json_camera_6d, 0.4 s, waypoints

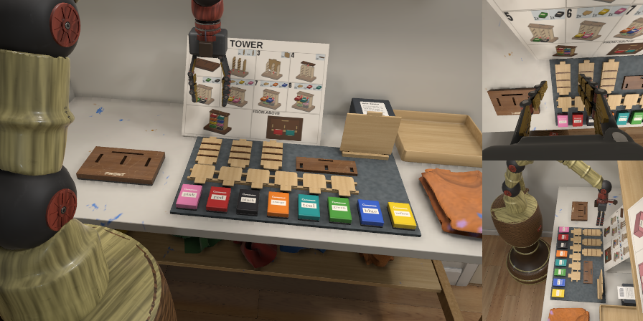R -85 -176 1099, -2 82 58, 99 8 -8, 70. Base. Camera 662, 3 -81 -58
{"arm": {"position": [-0.085, -0.176, 1.099], "rotation": [0.108, -0.572, 0.813, 0.994, 0.080, -0.076], "gripper": 0.070}, "base": [0.000, 0.000, 0.000]}

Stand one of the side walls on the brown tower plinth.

{"arm": {"position": [-0.088, -0.095, 1.157], "rotation": [0.108, -0.572, 0.813, 0.994, 0.079, -0.077], "gripper": 0.070}, "base": [0.000, 0.000, 0.000]}
